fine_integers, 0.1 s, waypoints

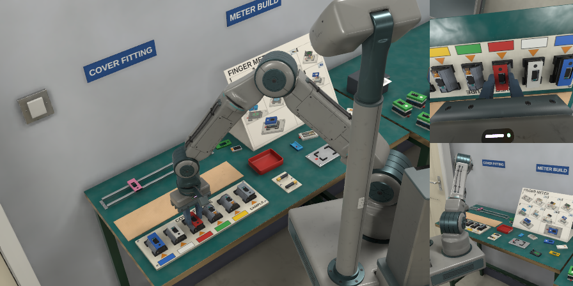R 267 480 40, 1 1 -100, -40 92 0, 27. Base. Camera -796 544 1174, 77 -11 -63, -21 -98 -8
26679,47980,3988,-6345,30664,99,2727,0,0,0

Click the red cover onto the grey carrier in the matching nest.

26660,47908,4368,-6455,30670,88,0,-23,0,0
